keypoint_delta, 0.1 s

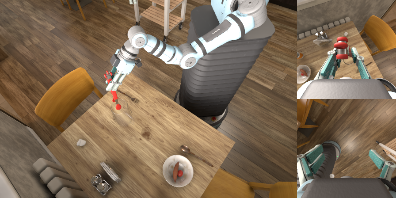R -146 662 1213, 0 100 0, -7 0 100, 120. L -197 596 452, -57 77 -29, -44 1 90, 29. Camera 1728, -5 85 53, 100 6 0

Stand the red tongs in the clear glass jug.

R501499500499501495499501504 L491500509500500503493501510
